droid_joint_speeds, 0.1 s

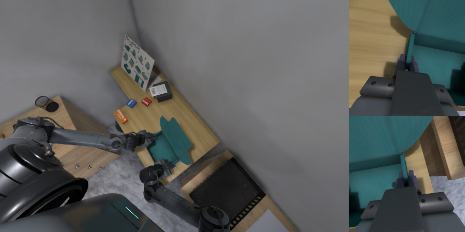R joints 21 -8 -116 64 56 -91 79, 235 70 44, 50 -28 -82, -41 -91 6, 14. L joints -6 56 -60 101 11 -25 47, 310 268 40, 54 -21 -82, -39 -92 -2, 13. Torso joints 632. Base. Head 35 68. Camera 207 33 940, 31 22 -93, 57 -82 0

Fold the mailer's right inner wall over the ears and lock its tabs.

[-0.06, 0.06, 0.09, -0.03, -0.04, 0.24, 0.00, 0.95, 0.00, 0.01, 0.01, 0.01, 0.00, 0.00, 0.01, 1.00, -0.001, 0.000, 0.000, 0.00, 0.00, 0.00]
